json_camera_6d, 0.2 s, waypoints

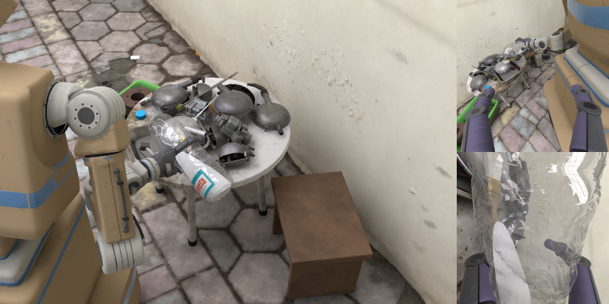R -81 -8 1465, 73 -33 59, 25 -68 -69, 48, tips 0 -37 145, 0 27 145. L -608 -102 1384, 88 44 19, -27 78 -56, 126, tips 0 75 146, 0 -74 147. Camera 1112, -1 -73 -68
{"right": {"position": [-0.081, -0.008, 1.465], "rotation": [-0.630, -0.656, 0.416, 0.252, -0.679, -0.689], "gripper": 0.048, "thumb": [0.000, -0.037, 0.145], "index": [0.000, 0.027, 0.145]}, "left": {"position": [-0.608, -0.102, 1.384], "rotation": [0.389, -0.446, -0.806, -0.268, 0.782, -0.562], "gripper": 0.126, "thumb": [0.000, 0.075, 0.146], "index": [0.000, -0.074, 0.147]}}

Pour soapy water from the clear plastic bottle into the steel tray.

{"right": {"position": [-0.080, -0.004, 1.466], "rotation": [-0.637, -0.612, 0.469, 0.209, -0.722, -0.659], "gripper": 0.033, "thumb": [0.000, -0.028, 0.144], "index": [0.000, 0.016, 0.143]}, "left": {"position": [-0.608, -0.102, 1.384], "rotation": [0.390, -0.445, -0.806, -0.268, 0.782, -0.562], "gripper": 0.126, "thumb": [0.000, 0.075, 0.146], "index": [0.000, -0.074, 0.147]}}
